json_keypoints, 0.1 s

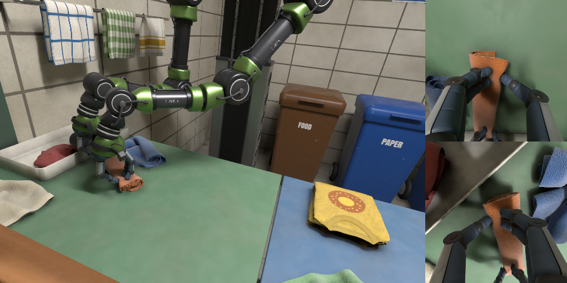R 449 -346 845, -16 11 -98, -82 54 20, 15, tips 0 -17 145, 12 15 146, -12 15 146. L 529 -187 842, -20 10 -97, 88 -43 -22, 15, tips 0 17 145, 12 -15 147, -12 -15 147. Base. Camera 1011 264 1273, -86 -29 -43, -36 93 8
{"right": {"points": [468.7, -358.4, 962.6, 463.3, -354.9, 841.6, 434.9, -336.2, 848.3], "thumb": [0.0, -17.1, 145.3], "index": [11.5, 14.8, 146.4], "middle": [-11.5, 14.6, 146.2]}, "left": {"points": [553.6, -198.4, 959.3, 544.8, -194.3, 838.4, 514.2, -179.4, 846.2], "thumb": [0.0, 16.9, 145.3], "index": [11.5, -14.9, 146.5], "middle": [-11.5, -15.2, 146.6]}, "base": [0.0, 0.0, 0.000]}

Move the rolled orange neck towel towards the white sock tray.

{"right": {"points": [450.2, -345.5, 992.4, 463.9, -354.4, 871.8, 430.6, -332.5, 873.0], "thumb": [0.0, -17.3, 145.3], "index": [11.5, 19.9, 146.5], "middle": [-11.5, 19.8, 146.9]}, "left": {"points": [536.5, -190.3, 988.2, 545.8, -195.1, 867.0, 509.7, -177.6, 870.2], "thumb": [0.0, 17.9, 145.3], "index": [11.5, -19.1, 146.6], "middle": [-11.5, -19.7, 146.6]}, "base": [0.3, 0.0, 0.000]}
